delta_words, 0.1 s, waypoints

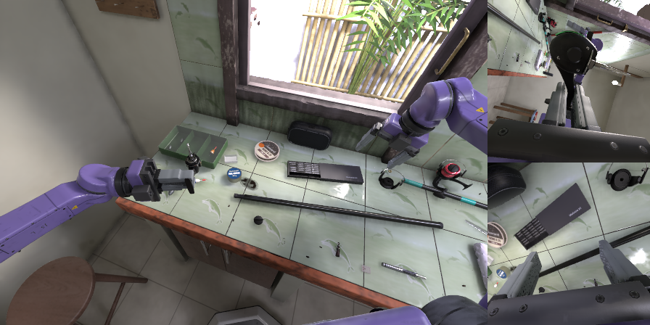R 380 468 417, -17 97 14, 83 22 -51, 88. L -128 418 294, 100 1 6, 0 -99 13, 14. Base. Head -9 50. Camera 658, 0 77 64, 100 0 0

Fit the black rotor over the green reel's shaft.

R right 101 down 39 away 22 tipnear 7 cw 17 tipright 5 L right 1 away 1 tipaway 0 close 14 B500500500 E501500
